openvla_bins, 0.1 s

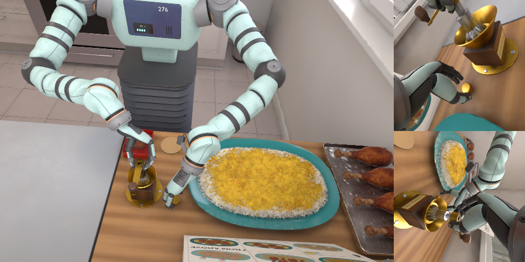R -151 90 689, -6 98 18, 100 6 2, 18, tips 14 22 104, 18 53 105, 4 51 106. L -62 193 754, -7 66 75, 60 -57 56, 35, tips 13 -16 105, 18 -63 105, 3 -63 105. Base. Camera 728, 7 -66 -75

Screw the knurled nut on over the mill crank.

128 129 129 128 128 128 9 128 128 128 128 128 128 128 128 128 128 129 130 128 128 128 110 128 128 128 128 128 128 128 128 128 128 128 128
